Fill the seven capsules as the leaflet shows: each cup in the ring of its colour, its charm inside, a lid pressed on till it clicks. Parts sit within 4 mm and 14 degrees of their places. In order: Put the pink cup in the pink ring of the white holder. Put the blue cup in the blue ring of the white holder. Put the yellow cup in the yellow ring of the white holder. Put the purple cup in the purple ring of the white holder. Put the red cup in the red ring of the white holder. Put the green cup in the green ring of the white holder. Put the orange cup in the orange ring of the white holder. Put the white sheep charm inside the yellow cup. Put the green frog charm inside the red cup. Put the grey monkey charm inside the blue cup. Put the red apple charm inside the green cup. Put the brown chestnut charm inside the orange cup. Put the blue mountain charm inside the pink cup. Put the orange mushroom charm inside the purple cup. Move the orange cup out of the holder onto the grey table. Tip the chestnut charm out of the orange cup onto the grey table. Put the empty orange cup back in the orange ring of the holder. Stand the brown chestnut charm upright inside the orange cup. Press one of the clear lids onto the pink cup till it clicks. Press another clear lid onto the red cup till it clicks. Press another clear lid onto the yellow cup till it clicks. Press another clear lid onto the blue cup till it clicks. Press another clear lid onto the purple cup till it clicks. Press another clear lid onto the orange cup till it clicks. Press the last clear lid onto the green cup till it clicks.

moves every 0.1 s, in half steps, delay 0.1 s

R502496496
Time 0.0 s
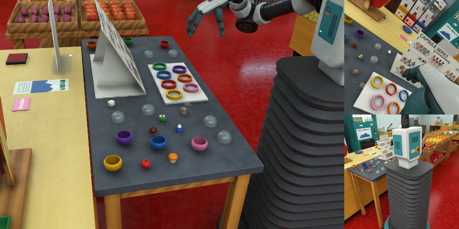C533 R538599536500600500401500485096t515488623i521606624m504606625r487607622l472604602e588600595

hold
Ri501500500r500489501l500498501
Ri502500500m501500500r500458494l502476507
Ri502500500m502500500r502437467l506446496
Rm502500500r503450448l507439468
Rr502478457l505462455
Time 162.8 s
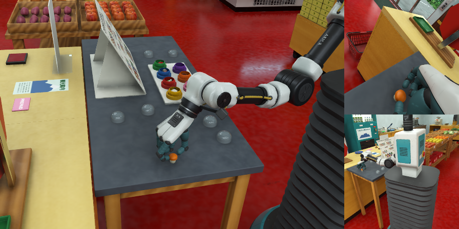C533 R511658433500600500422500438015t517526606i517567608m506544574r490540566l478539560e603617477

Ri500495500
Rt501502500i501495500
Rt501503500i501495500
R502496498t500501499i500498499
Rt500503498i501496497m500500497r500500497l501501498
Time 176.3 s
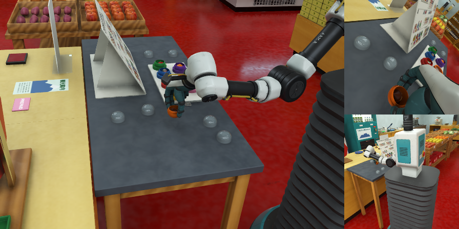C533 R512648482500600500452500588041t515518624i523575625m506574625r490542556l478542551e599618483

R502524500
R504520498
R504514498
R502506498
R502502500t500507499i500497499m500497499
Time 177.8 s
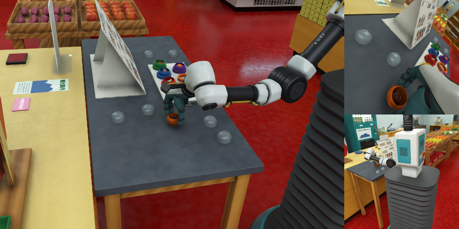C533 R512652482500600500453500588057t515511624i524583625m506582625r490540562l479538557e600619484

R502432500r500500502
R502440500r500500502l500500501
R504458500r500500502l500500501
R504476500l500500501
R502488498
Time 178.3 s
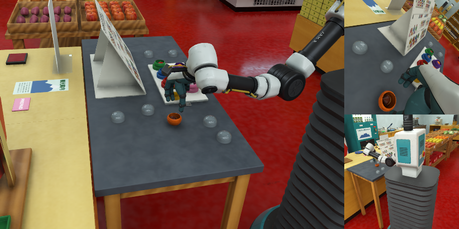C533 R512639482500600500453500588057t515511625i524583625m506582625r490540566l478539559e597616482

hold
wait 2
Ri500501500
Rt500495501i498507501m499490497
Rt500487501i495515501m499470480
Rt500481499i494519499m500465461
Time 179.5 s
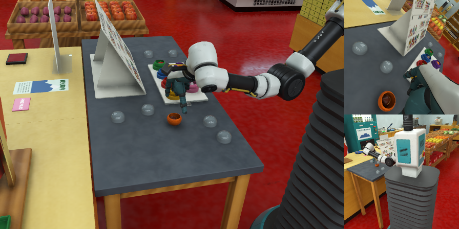C533 R512639482500600500453500588071t515488623i516605624m506543577r490540566l478539559e597616482

hold
R504496500496494504500t500516502i499483502
R504498502490486508500
R504500504482480512500t500514501i500486501
R504500504478476514500t500501500i500501500
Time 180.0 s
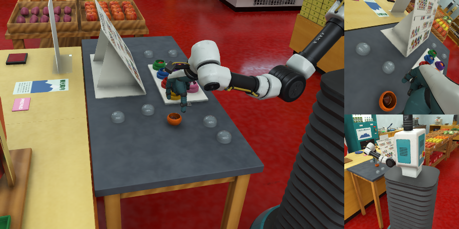C533 R512639482496600493446504584048t515504625i515589626m506544574r490540566l478539559e600620485

R504500504476472516500t501510500i501490500m500500498r500500499l500501499
R504500504476472516500t500503500i500497500m500499500r500500501l500501500
R504502506476472516500m500500501r500500501
R504502506476472516500t500505499i500495499m500500501r500501500
R504502504476472516500t501519498i502480497m500500497r500500497l501500498
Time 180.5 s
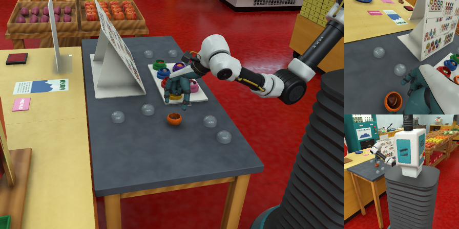C533 R512640483487594470426511566040t515509625i515584626m506543575r490540566l478540559e607628499

R504502504476472516500t500503500i500497500m500500499r500500499l501500500
R502502504476472516500t499493500i499509500m500500501r500500501
R502502504476474514500m500500502
R502502504476472514500r500500501
R504502504474472516500t500498500i500502500
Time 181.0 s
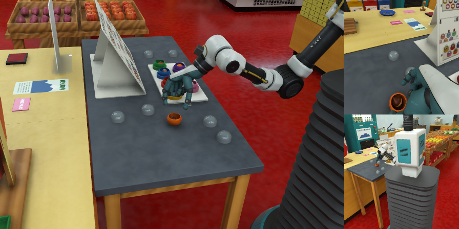C533 R512641483486584448411513543040t515509624i515585625m506543574r490540566l479540559e612632519

R502502504474472516500
R502504504476472516500
R500502504476474516500
R500504504476472516500
R500504504476474514500
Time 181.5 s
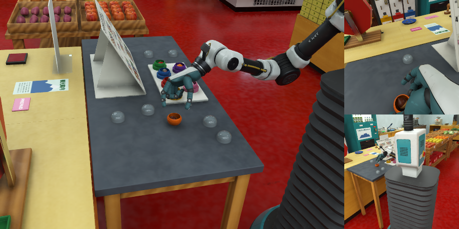C533 R512642483492569428402507518041t515508624i515585625m506543574r490540566l479540559e615628539

R500506506478476514500
R500502504482482512500
R500502504488486508500
R500498500494494504500
hold
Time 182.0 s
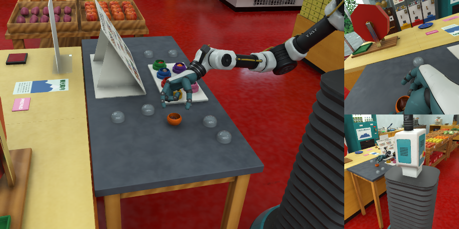C533 R512643483498558419400500502041t515508624i515585625m506543574r490540566l479540559e615624548

hold
hold
R502516500
R502534500
R502544498498500500500
R502540496
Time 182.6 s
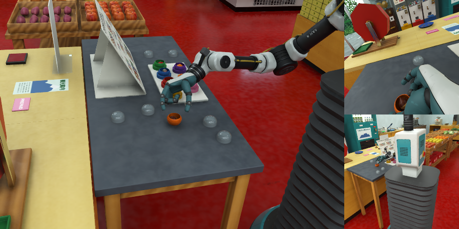C533 R512648484498558418400500503041t515508624i515585625m506543574r490540566l479540559e616626546

R502532498
R502524500
R502512500
R502504498
R502498498
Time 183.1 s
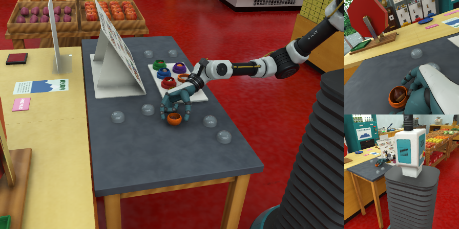C533 R512655483498557418400500503041t515508624i515585625m506543574r490540566l479540559e616627544

hold
Rt500505500i500494500
hold
Ri500494500
Rt500503500i500495500
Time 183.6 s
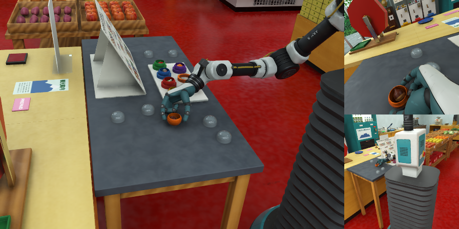C533 R512655483498557418400500503034t515512625i515580625m506543574r490540566l479540559e616627543

Rt500503500i500495500
Rt500503500i500495500
Rt500504500i500499500
Ri500497500m500500499r500500499
Rt501507499i501493499m500500497r500500497l500500498
Rt501510498i501488498
Rm500500497r500500497l500500497
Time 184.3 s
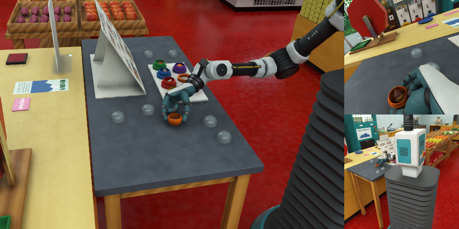C533 R512655483498557418400500503029t515515624i515575625m506543572r490540564l479540558e616627543

Rt500512498i501488498m500500497r500500497
Rm500500497r500500497l501501498
Rm500500497r500500497l501501498
Rt501512499m500500497r500500497l500501498
hold
R502496498504500500500m500500497r500501497l500500498
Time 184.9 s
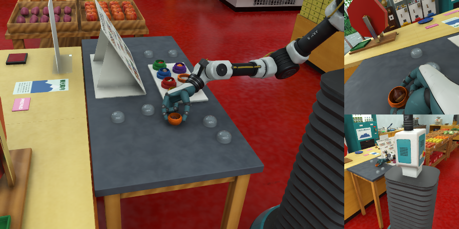C533 R512655483498557418400500503027t515516624i515574625m506544567r490540559l479541554e616627543

R502492498512500500500
R502488496524500500500m500501497l500501498
R502484494532500498500
R502482492538500499500r499501499
R500482494540500499500
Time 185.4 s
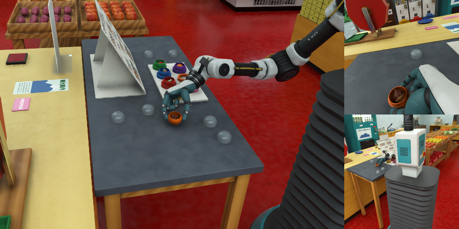C533 R512654483498573432400500503028t515516624i515574625m506544563r490541557l478542551e615629538

R502482494540500499500
R502484494538500499500
R502484492540500501500
R502484492540500501500
R502482492540500499500
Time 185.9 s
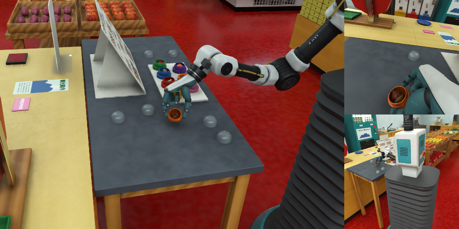C533 R512651483498592461400499503028t515516624i515574625m506544563r490542556l478542551e611631524

R502484494540500499500
R500486492540500499500
R502488492540500499500
R502488492540500499500
R502490492540500499500
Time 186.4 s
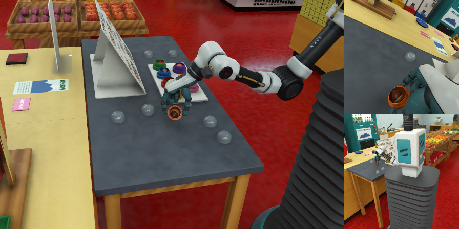C533 R512649483500600494400500503028t515516624i515574625m506544563r490542556l478542551e608630505

R502490490540500499500
R502490490538500499500
R502492490532500500500
R502494492524500500500
R502496494514498500500
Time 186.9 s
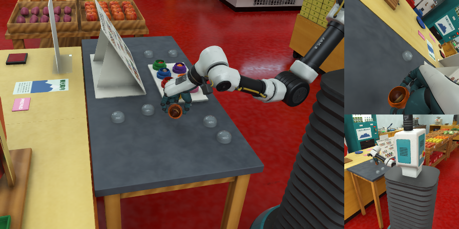C533 R512647482501597523400500503028t515516624i515574625m506544563r490542556l478542551e607627492

hold
R502498498502500500500
hold
hold
R504510498
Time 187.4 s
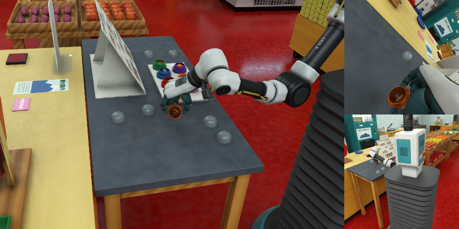C533 R512647482501596526400500503028t515516624i515574625m506544563r490542556l478542551e607627490

R504522498
R504526498504500500500
R502516496510500500500
R502508494522500500500
R502502494534500500500
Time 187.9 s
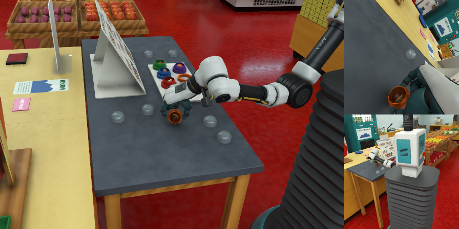C533 R512652481501594533400500503028t515516624i515574625m506544563r490542556l478542551e609627489

R504500492538500501500
R502500492540500501500t500511498m500501500r500501499
R502500492540500499500
R502500494540500499500
R502500494540500499500
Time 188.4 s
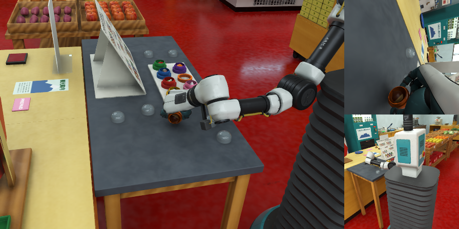C533 R512653481502577563400500503028t515516624i515574625m506545563r490543556l478542551e608623481

R502502494540500499500
R502500494540500501500
R504498496540500501500
R504490502536500501500
R502484506534500498500
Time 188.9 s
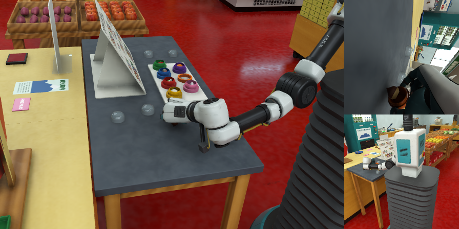C533 R512652481502551586400500503028t515516624i515574625m506545563r490543556l478542551e605619476

R502482506526500498500
R502486506518500500500
R502490504510500500500
hold
hold
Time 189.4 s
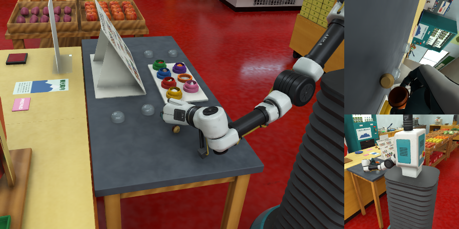C533 R512649483502538593400500503028t515516624i515574625m506545563r490543556l478542551e603617476

hold
hold
R504492500492500500500
R504488500482500502500
R504482500470500502500
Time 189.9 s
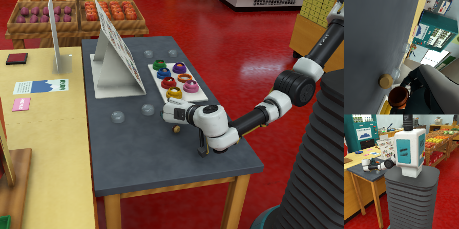C533 R512649483502543590400500503028t515516624i515574625m506545563r490543556l478542551e604618476

R504480502464500501500
R502478504460500501500
R502482504460500501500
R502480504460500501500
R504480504460500501500
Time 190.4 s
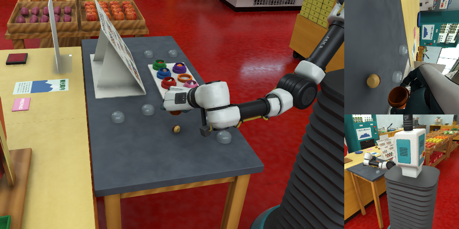C533 R512646483502571570400500503028t515516624i515574625m506545563r490543556l478542551e607622479

R504480504460500501500
R502480504460500501500
R502480504460500501500
R502482506460500501500
R502484506458500501500
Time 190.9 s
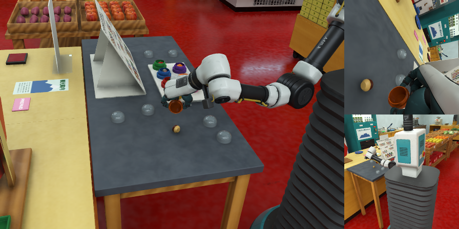C533 R512643483500591541400499502028t515516624i515574625m506545563r490543556l478542551e607625486

R504486506458500499500
R504488506460500499500
R504492506460500501500
R502494508460500501500
R504498508460500501500
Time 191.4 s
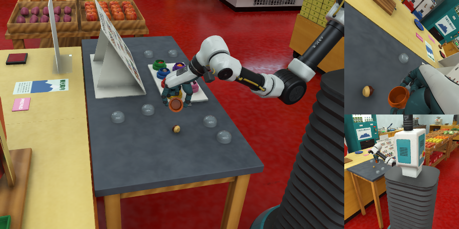C533 R512641483500600506400500502028t515516624i515574625m506545563r490543556l478542551e606628499

R504500508458500501500
R504506508458500501500
R504508510460500501500
R504508508460500501500
R504508508458500501500
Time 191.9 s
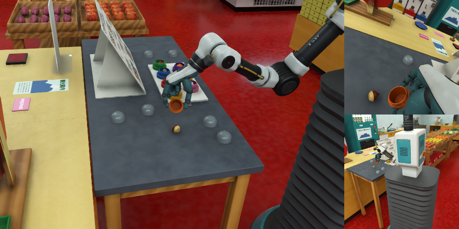C533 R513643484499596471400500502028t515516624i515574625m506545563r490543556l478542551e608630520

R504510508458500501500
R504510508458500501500
R504512508458500501500
R504512508460500501500
R504512508460500501500
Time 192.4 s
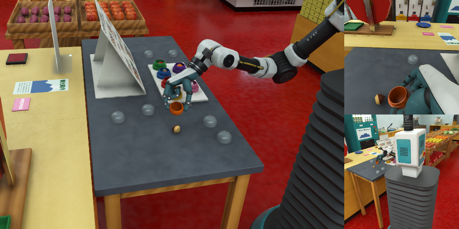C533 R513646485499579439400500502028t515516624i515574625m506545563r490543556l478542551e613627539

R504512506460500501500
R504512506462500501500
R504508506472502502500
R502504504480502502500
hold
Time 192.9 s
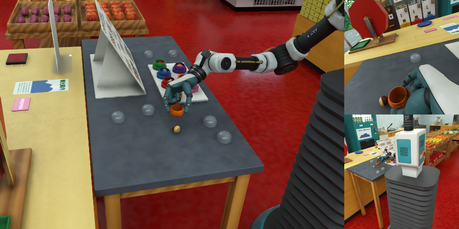C533 R513648486498560420400500503028t515516624i515574625m506545563r490543556l478542551e616625548

R502498500496500500500
hold
hold
hold
R502510496
R500524496
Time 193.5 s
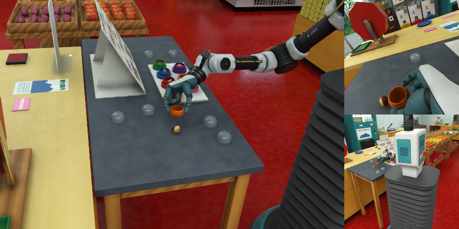C533 R513650486498557418400500503028t515516624i515574625m506545563r490543556l478542551e617625549

R500528496
R500522498
R502514498
hold
R502498500
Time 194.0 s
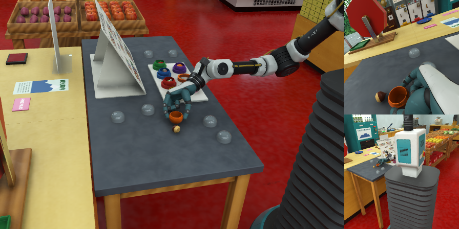C533 R513655486498557418400500503028t515516624i515574625m506545563r490543556l478542551e617626546

Rt500508499i501491499
Rt500503500i500497500
Rt500499500i500501500
Rt500497500i500503500
Rt500495500i500505500
Rt500493500i500509500m500499505r500500503l501498502
Rt500496500i500507500m500498507r500499503l500499503
Rm500498507r500498507l501498506
